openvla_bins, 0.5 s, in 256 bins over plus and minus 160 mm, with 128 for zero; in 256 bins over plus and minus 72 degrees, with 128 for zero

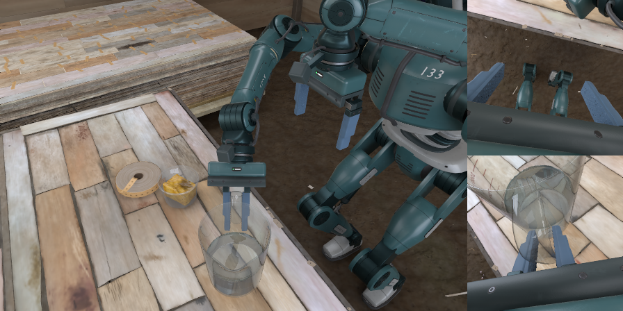R 5 134 671, -2 100 -7, -100 -2 3, 22. L 159 -58 631, 0 75 66, -48 -57 66, 110. Camera 1438, 0 -76 -66

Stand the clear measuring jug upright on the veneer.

114 55 183 144 143 136 0 128 128 128 128 128 128 255
